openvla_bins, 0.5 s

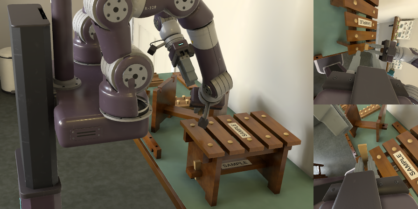R 137 13 1366, -11 31 94, 99 10 8, 15. L 110 -80 1401, 37 90 -25, 11 -31 -94, 32. Base. Camera 842, 5 -91 -42

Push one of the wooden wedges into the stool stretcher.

128 128 128 128 128 128 0 128 128 128 128 128 128 88 110 77 128
